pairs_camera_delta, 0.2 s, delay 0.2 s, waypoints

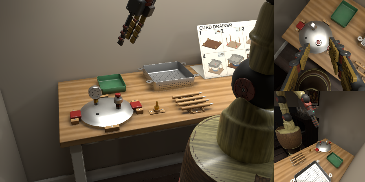R -38 -198 1004, -36 65 67, 60 -39 70, 46. Base. Camera 664, -2 -88 -48

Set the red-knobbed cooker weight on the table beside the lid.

position x=+0 y=+9 z=+5 | base forward=+0 left=+0 turn_left=+0.0
